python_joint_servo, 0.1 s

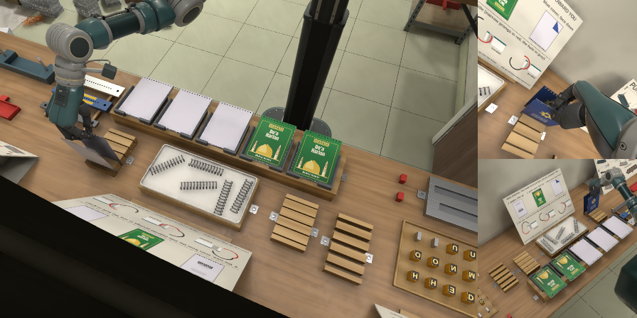R joints 42 34 -1 60 36 -71 -16, 665 -440 157, -3 0 -100, 100 0 -3, 0, tips 15 40 124, 24 51 125, 6 51 125, -10 41 57, -21 40 52. Torso joints 788. Base. Camera 935 83 817, -46 -18 -87, -38 93 1
arm.servo_j([0.737, 0.592, -0.020, 1.040, 0.620, -1.240, -0.285])
arm.gripper.move(0.000)
arm.move_thumb(0.015, 0.040, 0.124)
arm.move_index(0.024, 0.051, 0.125)
arm.move_middle(0.006, 0.051, 0.125)
arm.move_ring(-0.010, 0.041, 0.057)
arm.move_little(-0.021, 0.040, 0.052)
torso.move(0.788)
base.move(0.000, 0.000, 0.000)

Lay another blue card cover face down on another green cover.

arm.servo_j([0.741, 0.594, -0.020, 1.040, 0.621, -1.245, -0.286])
arm.move_thumb(0.016, 0.052, 0.119)
arm.move_index(0.022, 0.045, 0.123)
arm.move_middle(0.005, 0.046, 0.122)
arm.move_ring(-0.011, 0.042, 0.056)
arm.move_little(-0.021, 0.041, 0.051)
